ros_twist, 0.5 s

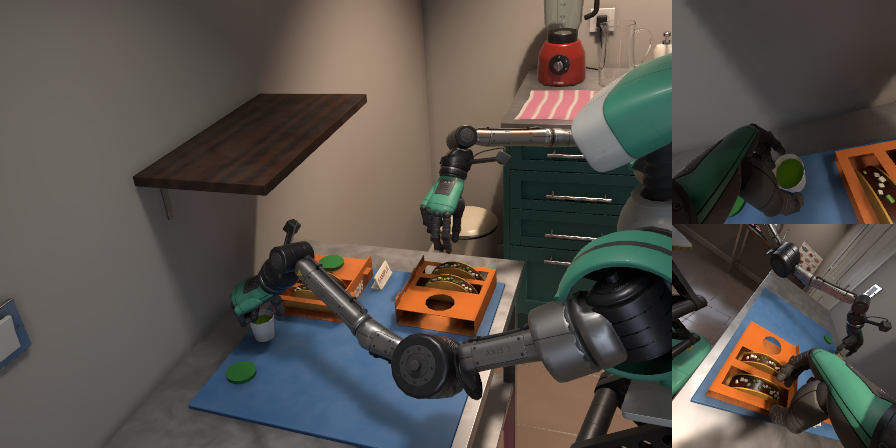R 485 -149 112, -1 4 -100, 3 100 3, 33, tips 15 23 125, 24 71 125, 7 70 125, -10 41 63, -21 38 57. L 754 183 62, 15 -27 -95, -90 -43 -2, 39, tips 15 -8 124, 15 -81 125, 6 -43 75, -10 -40 66, -21 -39 60. Base. Camera -59 988 827, 53 -72 -46, -83 -54 -12

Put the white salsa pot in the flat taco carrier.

right_twist: {linear: {x: 0.006, y: -0.052, z: 0.028}, angular: {x: 0.18, y: -0.15, z: -0.67}}
right_gripper: {position: 0.033}
right_thumb: {thumb_x: 0.000, thumb_y: 0.000, thumb_z: 0.000}
right_index: {index_x: 0.000, index_y: 0.000, index_z: 0.000}
right_middle: {middle_x: 0.000, middle_y: 0.000, middle_z: 0.000}
right_ring: {ring_x: 0.000, ring_y: 0.000, ring_z: 0.002}
right_little: {little_x: -0.001, little_y: 0.001, little_z: 0.002}
left_twist: {linear: {x: 0.000, y: 0.000, z: 0.000}, angular: {x: 0.00, y: 0.00, z: 0.00}}
left_gripper: {position: 0.027}
left_thumb: {thumb_x: 0.000, thumb_y: -0.012, thumb_z: 0.000}
left_index: {index_x: 0.000, index_y: 0.015, index_z: 0.000}
left_middle: {middle_x: 0.000, middle_y: 0.000, middle_z: 0.000}
left_ring: {ring_x: 0.000, ring_y: 0.000, ring_z: 0.000}
left_little: {little_x: 0.000, little_y: 0.000, little_z: 0.000}
cmd_vel: {linear: {x: 0.000, y: 0.000}, angular: {z: 0.000}}
